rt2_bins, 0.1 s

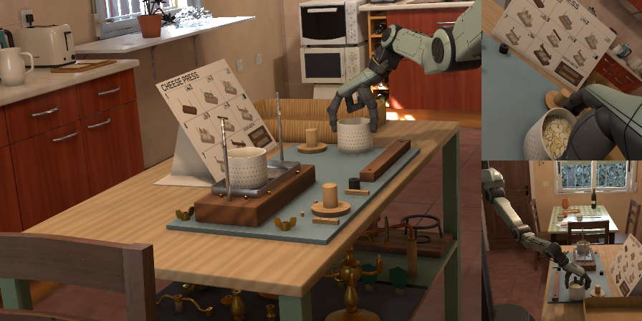R 577 -590 81, 0 0 -100, 99 -14 0, 87, tips 20 4 149, 31 110 150, 8 110 150, -14 50 71. Base. Camera 87 1520 574, 36 -90 -25, -93 -35 -8

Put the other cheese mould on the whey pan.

0 128 133 135 128 129 128 95 128 128 128 128 128 128 128 128 128 128 128 127 128 128 128
